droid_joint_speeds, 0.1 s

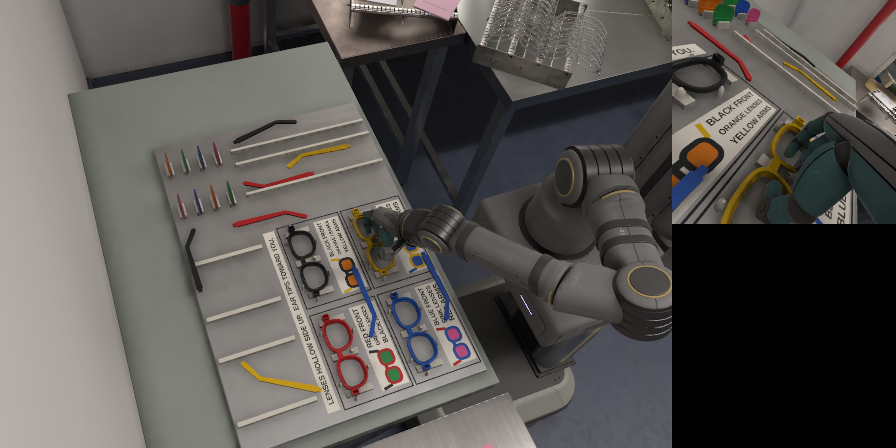R joints -75 75 -78 138 77 34 40, 387 -105 18, 22 2 -97, 3 -100 -1, 18, tips 14 18 90, 14 60 91, 5 37 61. Torso joints 569. Base. Camera 755 419 1088, -25 -46 -85, -93 35 9

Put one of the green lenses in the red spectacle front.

[-0.07, -0.03, -0.21, 0.02, -0.18, 0.12, 0.03, 0.78, 0.000, 0.000, 0.000, 0.000, 0.000, 0.000, 0.000, 0.000, 0.000, 0.000, 0.000, 0.000, 0.00]
